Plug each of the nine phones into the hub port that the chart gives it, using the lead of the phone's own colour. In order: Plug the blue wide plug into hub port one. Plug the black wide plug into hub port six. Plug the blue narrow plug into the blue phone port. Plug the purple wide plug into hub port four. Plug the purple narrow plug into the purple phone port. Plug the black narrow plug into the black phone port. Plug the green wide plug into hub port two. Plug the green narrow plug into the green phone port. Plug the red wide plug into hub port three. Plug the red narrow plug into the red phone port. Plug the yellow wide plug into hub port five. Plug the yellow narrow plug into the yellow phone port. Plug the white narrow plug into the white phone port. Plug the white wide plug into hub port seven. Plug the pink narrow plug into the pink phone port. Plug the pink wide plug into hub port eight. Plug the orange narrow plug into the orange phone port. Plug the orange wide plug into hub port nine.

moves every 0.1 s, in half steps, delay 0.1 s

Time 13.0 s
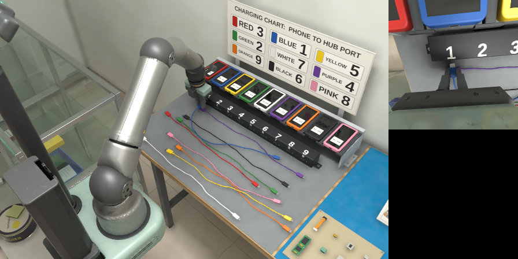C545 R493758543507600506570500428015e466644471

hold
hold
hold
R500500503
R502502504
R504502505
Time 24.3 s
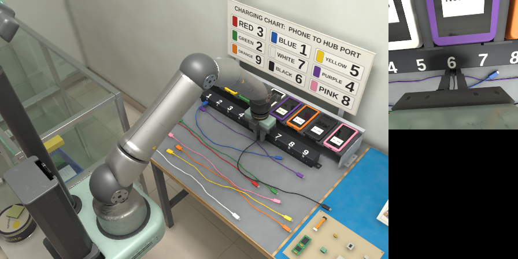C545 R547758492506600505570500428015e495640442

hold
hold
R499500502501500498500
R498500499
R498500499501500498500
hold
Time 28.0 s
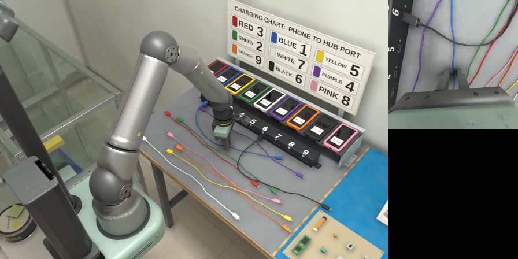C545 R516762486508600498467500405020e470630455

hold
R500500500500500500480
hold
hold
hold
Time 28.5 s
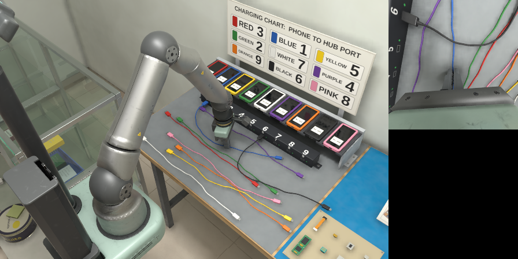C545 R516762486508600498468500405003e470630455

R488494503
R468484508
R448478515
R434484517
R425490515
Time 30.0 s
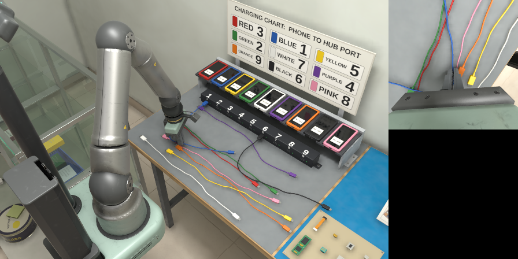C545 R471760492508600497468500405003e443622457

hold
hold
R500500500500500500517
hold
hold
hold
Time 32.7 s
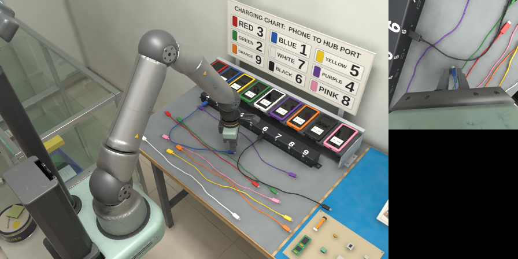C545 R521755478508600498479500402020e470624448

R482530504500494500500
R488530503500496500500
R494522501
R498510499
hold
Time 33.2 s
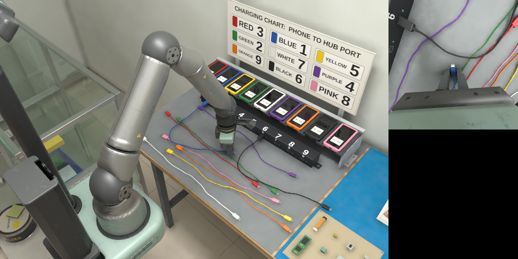C545 R518761478508600498483500401017e472627451

R500500500
hold
R500500500500500500483
hold
hold
hold
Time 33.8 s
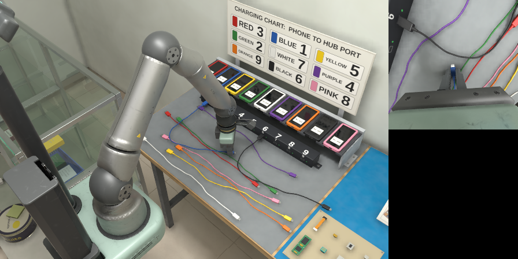C545 R518761478508600498483500402012e472627451

R498488506
R493466512
R486446532500492500500
R474434560500480500500e465474486
R466438583500468500500e468480496
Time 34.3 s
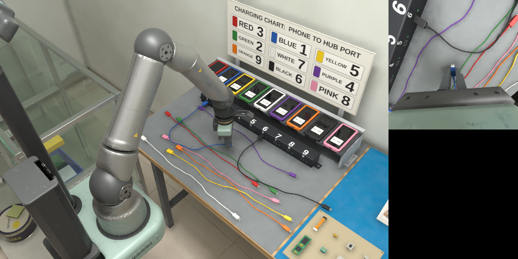C545 R517754482508600499485500401012e468624449

R464448596500460500500e474492508
R465458604500458500500
R467468608500458500500
R469476610500458500500
R472482612500456500500
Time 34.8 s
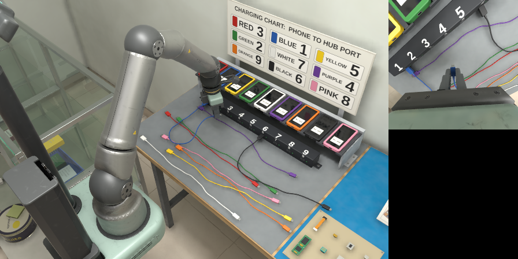C545 R506740511508600502525500403012e462623452

R478488614502454501500
R485494615502452501500
R494502606501454498500
R501508594501462498500
R509510573502474501500
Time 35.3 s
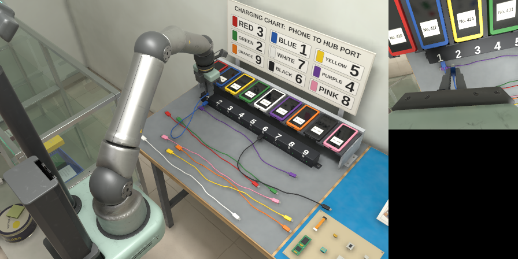C545 R501738541507600505564499423012e464635465

R517508551
R516504528
R507502510
hold
R500500500
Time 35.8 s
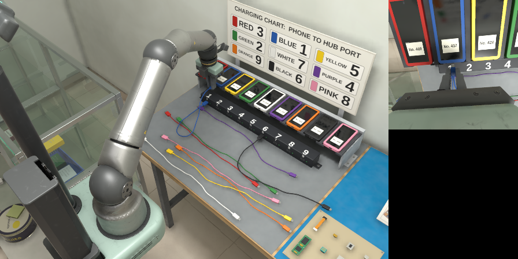C545 R504740551506600506570500428012e468646471

hold
R502500501
R502500504
R505500506
R507500508
R508502506
R510502507
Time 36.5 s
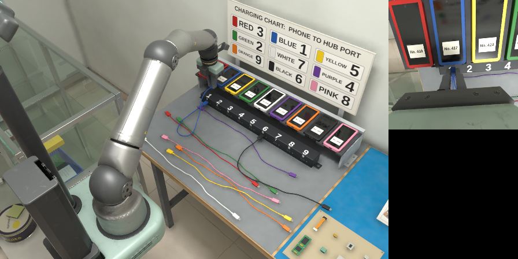C545 R505740552505600506569500428012e468647472

R511502509501500498500
R511502511
R513502513
R515500514
R502502501500500500500
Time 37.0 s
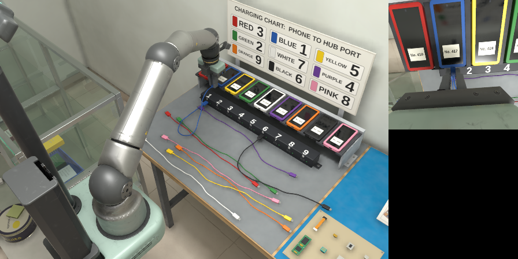C545 R506740553505600505570500428012e469650473

R502502501502500497500
hold
hold
hold
hold
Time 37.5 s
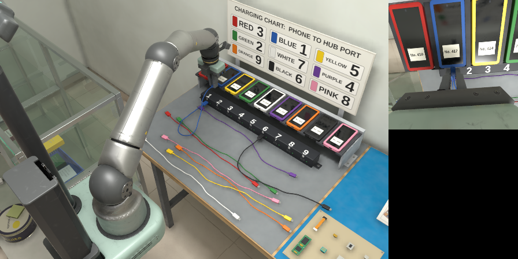C545 R506740553506600505570500428012e469649473

R500500500503500500500
R497500498
hold
hold
hold
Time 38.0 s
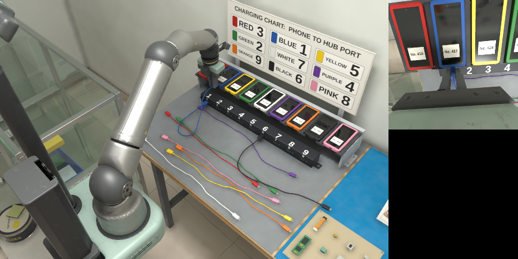C545 R506740553506600506570501428012e468648472

R498500499500500500510
R498500499500500500509
hold
hold
R498492496500498500500
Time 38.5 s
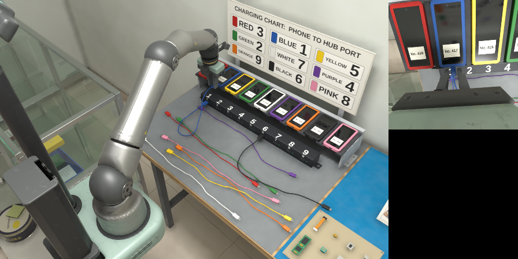C545 R506740553506600506570500428021e468647472

R491474488500494500500
R489468481500480500500
R490478480500460500500
R494492478498448499500
R494498478498446499500
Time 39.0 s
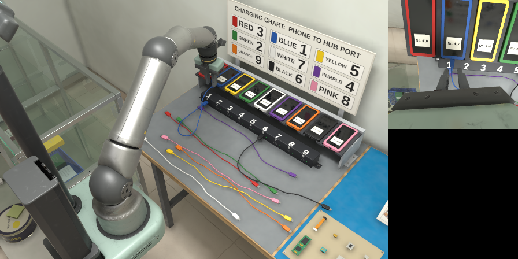C545 R504735549505600508584500445021e468642468

R496500476499444502500
R498504473499444502500
R499508472500446500500
R499510472500444500500
R500512470500444500500
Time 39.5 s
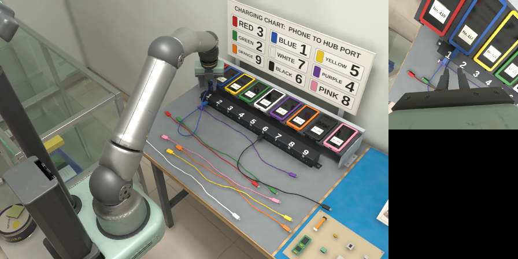C545 R503735542501600508599500490021e473637461

R503516470500444500500
R503518470500446500500
R504522468500446500500
R506526469500444500500
R506528472500444500500
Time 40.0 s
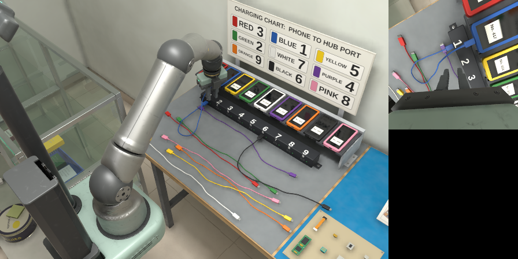C545 R504740533496600508588500547021e480636455

R505536474500450500500
R506544472500456500500
R506548479500470500500
R504546488500486500500
R501530496
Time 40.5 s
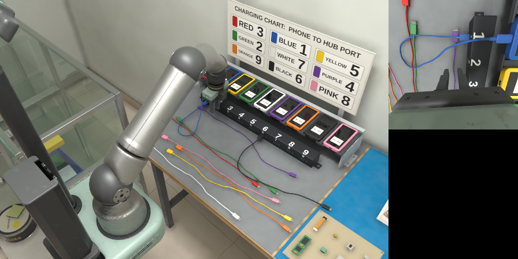C545 R506752527494600506564500577021e488641452

R500514497
hold
hold
hold
R512514494500502500500
R521528486499506502500
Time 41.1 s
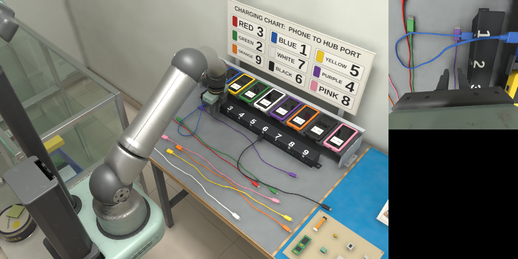C545 R506755526494600506563499577021e489642453

R519534489
R509530495500504500500
R503518500
R500506500
hold
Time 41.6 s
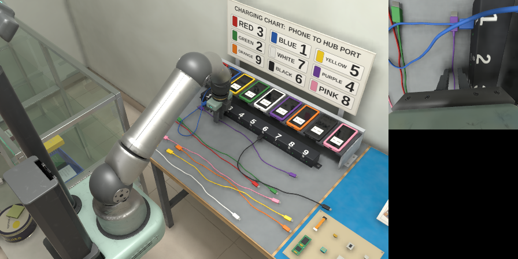C545 R509762524493600506566500575021e492646454

hold
R500500500500500500480
hold
hold
hold
R506498489500498500500
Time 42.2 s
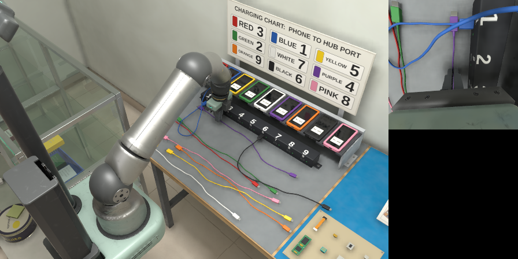C545 R509762524494600506566500575003e492646454

R518496471
R530496455500496500500
R534496446500494500500
R538498441500494500500
R539500439500492500500
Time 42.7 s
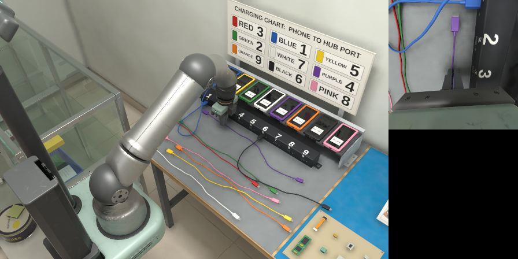C545 R515761515493600506564500577003e495644447

R533502447499492502500
R525504461500494500500
R516504477
hold
R501500498
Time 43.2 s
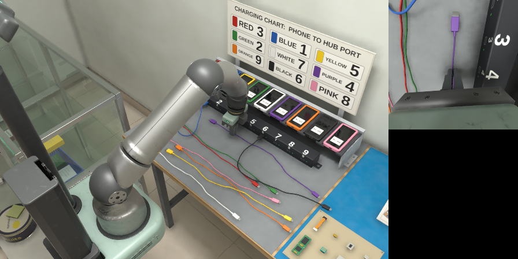C545 R522762503493600505560500580003e499642439

hold
hold
hold
R500500500500500500521
hold
hold
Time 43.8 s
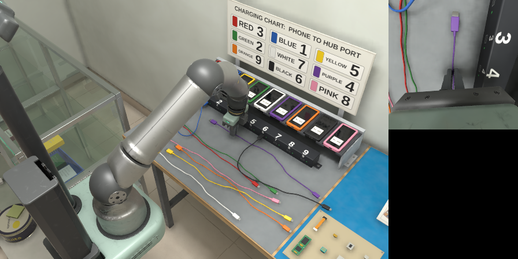C545 R523762503493600505560500580020e499642439

hold
R495490504500502500500
R486472512500506500500
R468462531500510500500
R444468556499514502500
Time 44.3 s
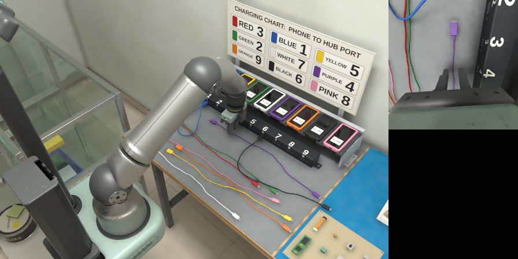C545 R521758505493600506562500578024e497640439

R433480567500514500500
R437492562500512500500
R449498549500510500500
R463502535
R477502520
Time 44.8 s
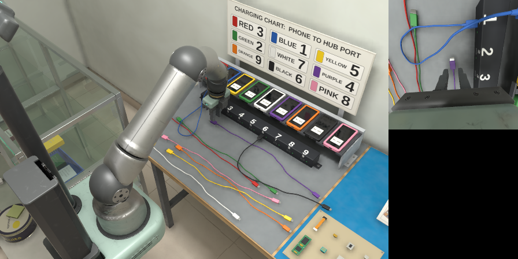C545 R505754520494600506570500571024e488638449

R491502508
hold
R500500500
hold
R501508498
R506524495500496500500
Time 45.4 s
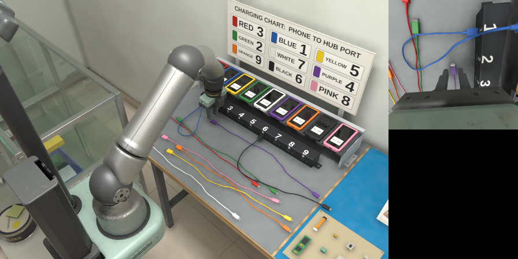C545 R503754522494600506570500571024e487639451

R508536493
R505534496500498500500
R501522498500498500500
R501510498
hold
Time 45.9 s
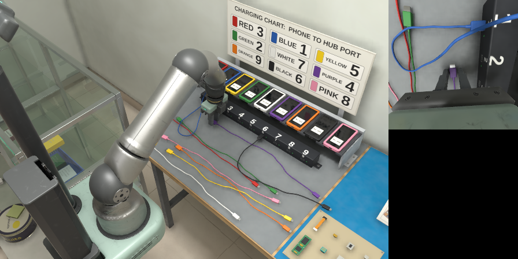C545 R504762521494600506568500573024e489643453

R500500500
hold
R500500500500500500476
hold
hold
hold
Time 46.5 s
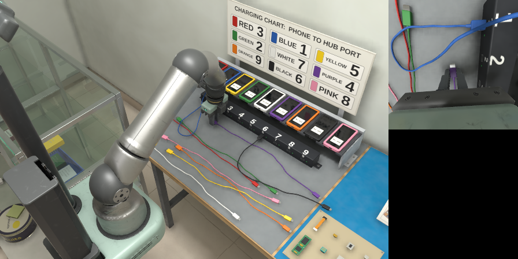C545 R504762521494600506568500573015e490643453

R500486497
R500462493500502500500
R504450485500516500500
R507456478500536500500
R510466477500548500500
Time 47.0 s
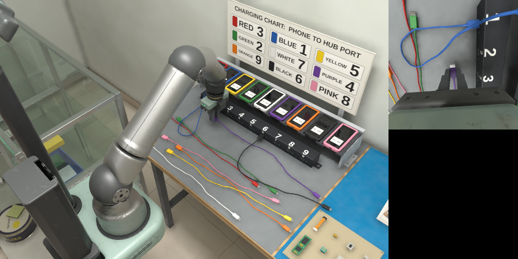C545 R505754518494600507575500567015e488638450

R510478477499552502500
R513488480499554502500
R516492479500554500500
R517494481500554500500
R518498483500554500500
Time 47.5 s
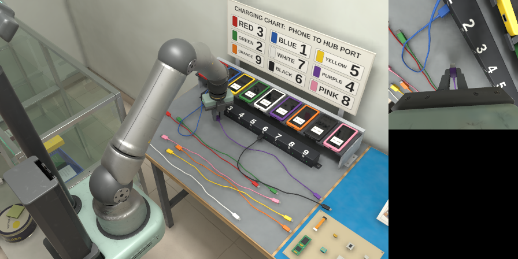C545 R509749512498600509598500522015e482631446

R519504485500554500500
R521506486498554499500
R521508489498554499500
R522512491500554500500
R522514494500554500500
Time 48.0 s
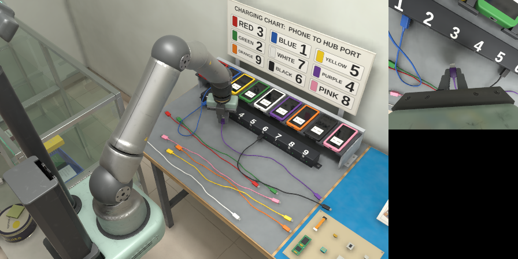C545 R514751509502600508595500470015e478629448

R524516498500554500500
R526518502501550498500
R528522506501542498500
R529522512500530500500
R528522516
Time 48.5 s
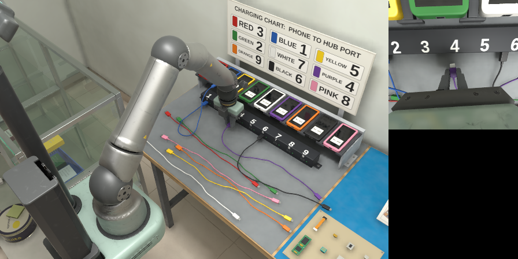C545 R521756509506600507572500431015e477633454

R521514516
R510506507
hold
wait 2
R502498501
R505498504
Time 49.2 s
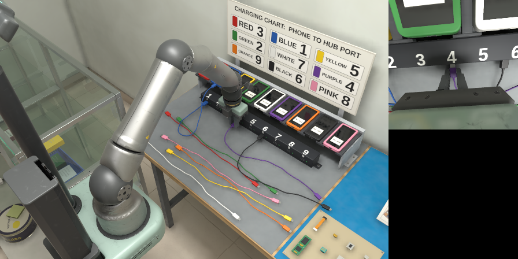C545 R525758512506600506570500428015e479638457

R508500506
R507500508
R507500508
R508498509
R511500511
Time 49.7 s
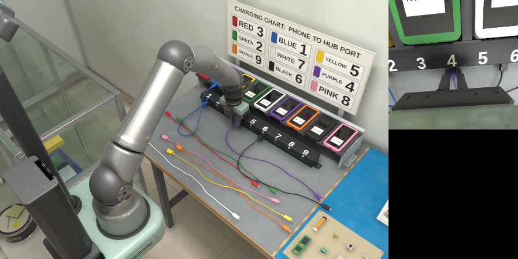C545 R526758513506600506570500428015e480639458

R513500513
R513500513
R513500513
R515500517
R518500519
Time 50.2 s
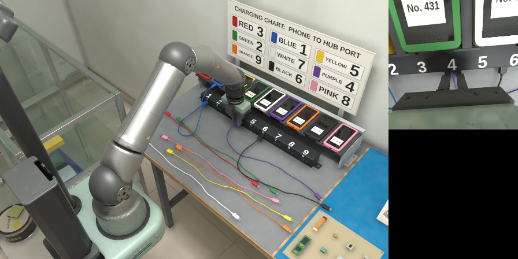C545 R527758514505600505570500428015e481641459

R502502501500500500500
R503502502502500497500
hold
hold
hold
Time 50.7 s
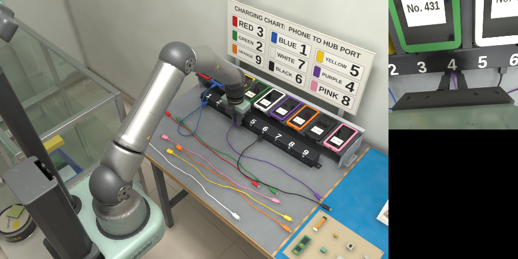C545 R527758514505600505570500428015e481641459

hold
R502500501502500497500
R498500499
hold
hold
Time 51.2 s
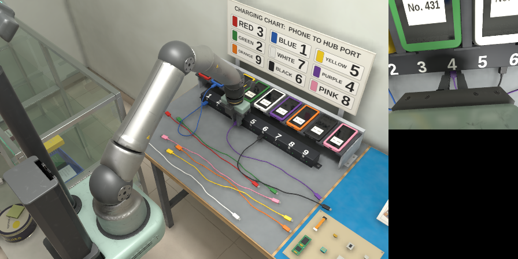C545 R527758514507600506570500428015e480640459

R498498499500500500510
R498498499500500500505
hold
hold
R500498497
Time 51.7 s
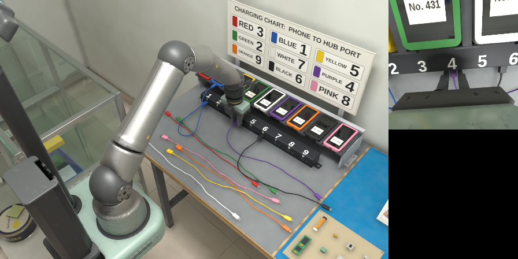C545 R527758514507600506570500428020e480640459

R499476489500504500500
R501454476500510500500
R512450459500528500500
R522462446500548500500
R529470439502556501500
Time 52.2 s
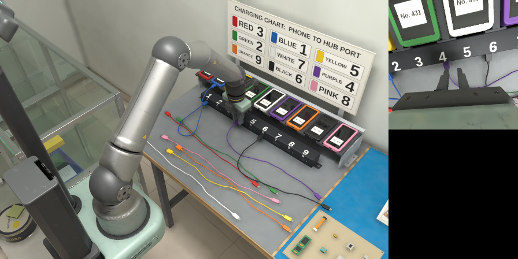C545 R529749507507600505557500418020e477634454

R537476432500558500500
R547482423499560502500
R553484415499558502500
R563486405500556500500
R567490400500556500500
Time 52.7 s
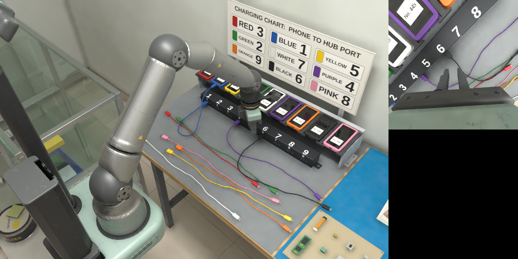C545 R540744489508600501510500401020e476628448

R568494398500554500500
R571498398500552500500
R573502399500550500500
R574504401498548499500
R574506401498548499500
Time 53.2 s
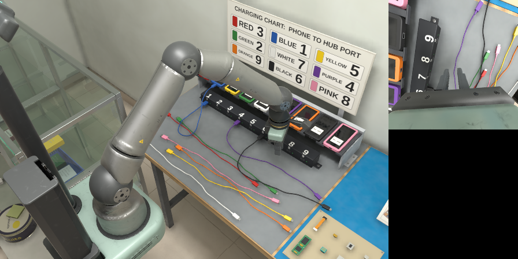C545 R561743458507600497455500411020e485630442

R573510402500550500500
R573516402500550500500
R572522407500546500500
R566528414500536500500
R555534429500524500500
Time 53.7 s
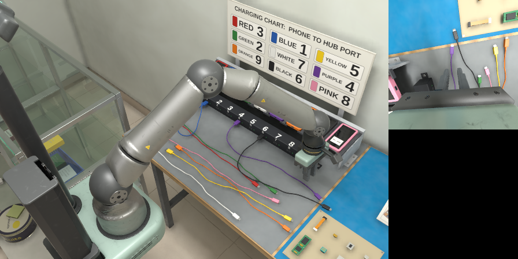C545 R580746434505600494423500437020e499640435

R537536452500512497500
R520532475
R509518489
R504506498500500500500
hold
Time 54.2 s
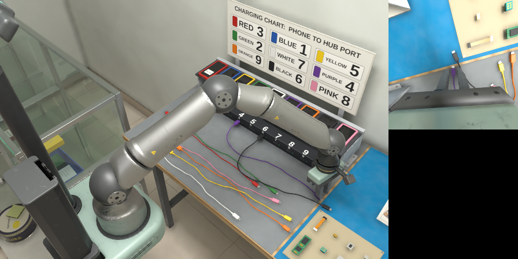C545 R589754422505600493416500446020e508650431

hold
R494516511500504500500
R488530519500510500500
R490536520498508499500
R493530512498504499500
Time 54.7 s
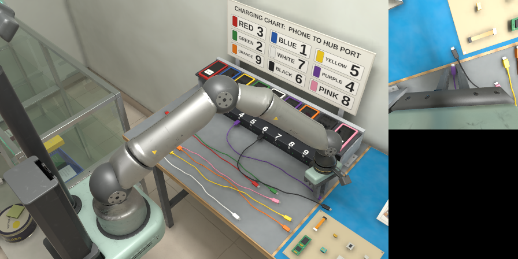C545 R588758424504600493414500449020e508651432

R496520505500502500500
hold
hold
R500500500500500500480
hold
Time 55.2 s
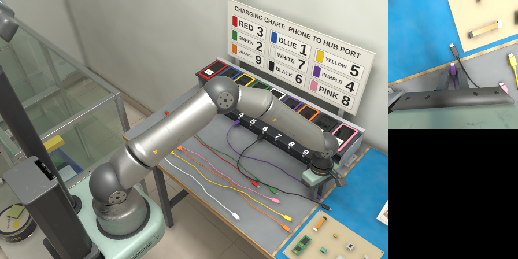C545 R587762426505600492413500451020e509653434

hold
hold
R500496500
R495476506
R485454516500496500500
R469442540500480500500
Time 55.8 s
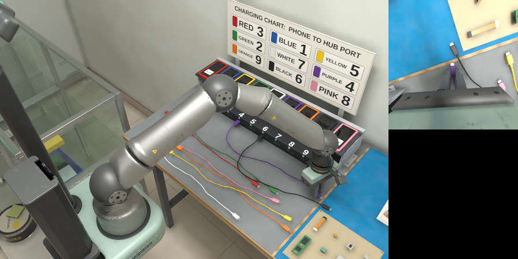C545 R586758427505600492413501451012e508652434

R459442557500462500500
R457450563499450502500
R459462559499446502500
R460472562500446500500
R460476565502446501500
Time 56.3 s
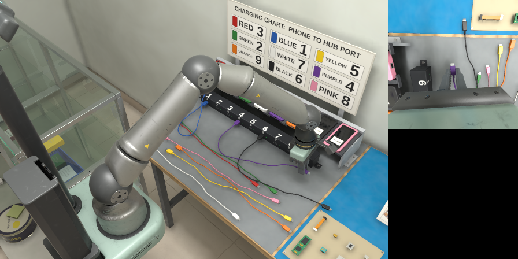C545 R575745442508600495440500420012e496638437

R460478568500444503500
R461482571500444500500
R461484573500446500500
R464486573500446500500
R469490570500446500500
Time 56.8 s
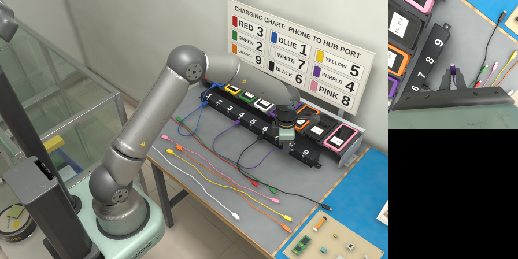C545 R564740461509600499489500401012e488631438

R470494568502444501500
R474496566502444501500
R480498563500446500500
R483500558500446500500
R486502555500446500500
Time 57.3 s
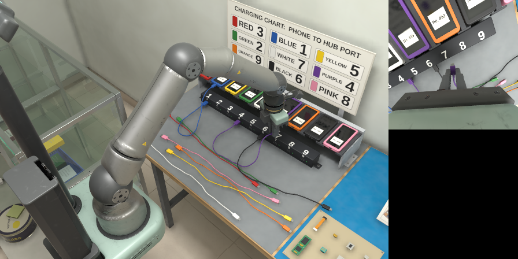C545 R557738480508600504541500409012e486630439

R493504555500452500500
R497508556500462500500
R508510549500480500500
R513508535
R511504519
